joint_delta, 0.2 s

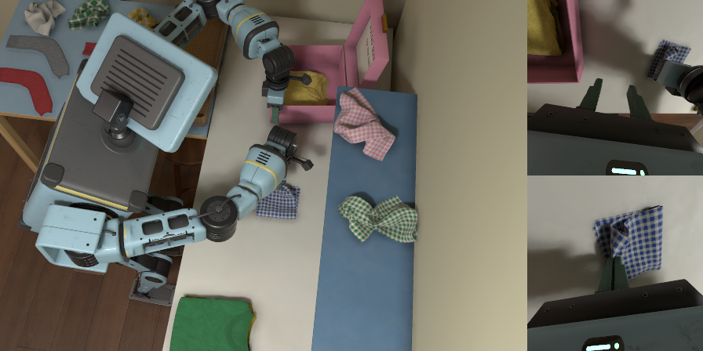R joints 114 -16 -96 53 84 -94 70, 513 102 820, -1 -20 -98, 0 -98 20, 2. L joints 137 62 -102 110 106 -81 46, 481 283 945, 1 -20 -98, -1 -98 20, 45. Torso joints 367. Base. Camera 578 -639 2399, -7 43 -90, 99 13 -1

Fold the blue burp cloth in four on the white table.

R499498498499497501504499 B500500500
